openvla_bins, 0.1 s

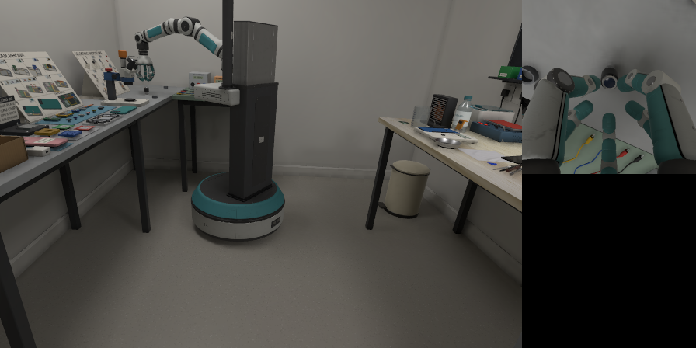R -784 -647 2092, -5 92 38, 34 -34 88, 43, tips 0 -30 147, 27 -9 147, 17 24 146, -17 24 147, -28 -9 147. Base. Camera 1097, 5 -92 -38

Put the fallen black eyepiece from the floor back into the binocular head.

128 137 131 128 128 128 69 128 128 128 128 128 128 128 128 128 128 128 128 128 128 128 128 128 128
